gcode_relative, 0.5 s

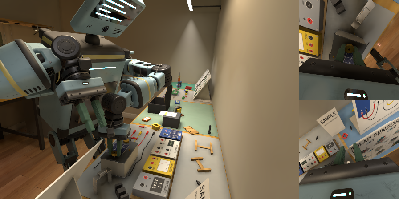R 450 -292 312, 56 -4 -83, -5 -100 1, 27. L 346 -125 99, 0 1 -100, -91 -41 0, 24. Base. Camera 780 -551 505, -53 80 -29, 83 56 5

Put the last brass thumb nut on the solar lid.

T2 G91 G1 X0.1 Y-0.5 Z-6.0 A0.0 B0.0 C0.0 S0.2
